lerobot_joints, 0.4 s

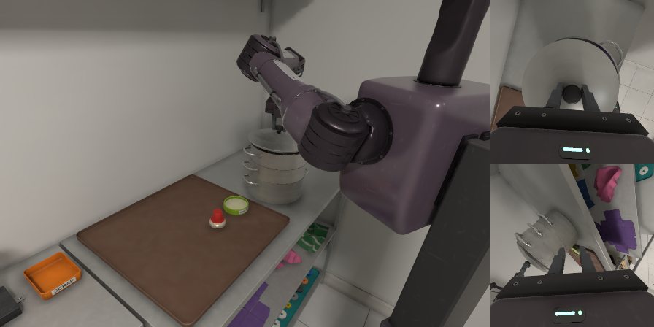R joints -49 33 36 125 -55 6 154, 360 -283 150, 62 58 -53, -71 12 -70, 28. L joints 110 3 -112 63 -62 21 -72, 624 -51 294, 22 -21 -95, -74 -67 -2, 35. Torso joints 847. Base. Camera -277 583 676, 78 -42 -45, -45 -89 6
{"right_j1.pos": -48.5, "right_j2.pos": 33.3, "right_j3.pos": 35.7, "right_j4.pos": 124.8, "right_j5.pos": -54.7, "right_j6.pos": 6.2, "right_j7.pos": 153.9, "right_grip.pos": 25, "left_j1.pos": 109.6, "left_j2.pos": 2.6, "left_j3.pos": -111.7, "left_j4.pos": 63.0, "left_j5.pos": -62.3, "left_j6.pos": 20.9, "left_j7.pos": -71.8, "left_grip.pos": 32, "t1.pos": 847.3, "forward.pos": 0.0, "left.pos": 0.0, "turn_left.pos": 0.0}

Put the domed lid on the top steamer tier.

{"right_j1.pos": -48.6, "right_j2.pos": 33.3, "right_j3.pos": 35.7, "right_j4.pos": 124.9, "right_j5.pos": -54.7, "right_j6.pos": 6.1, "right_j7.pos": 153.9, "right_grip.pos": 25, "left_j1.pos": 108.4, "left_j2.pos": -0.4, "left_j3.pos": -112.2, "left_j4.pos": 60.0, "left_j5.pos": -61.9, "left_j6.pos": 20.9, "left_j7.pos": -71.6, "left_grip.pos": 0, "t1.pos": 847.4, "forward.pos": 0.0, "left.pos": -0.1, "turn_left.pos": 0.0}
